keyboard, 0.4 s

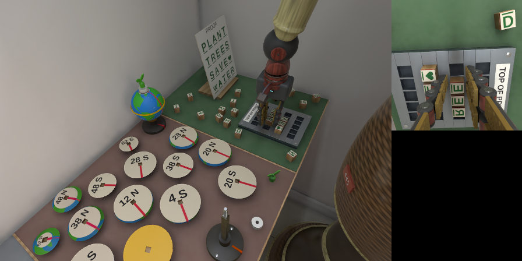R 203 557 567, 6 99 8, -83 0 56, 28. Base. Camera 602, -6 72 69, 100 8 0

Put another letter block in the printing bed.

> a10 r25 w6
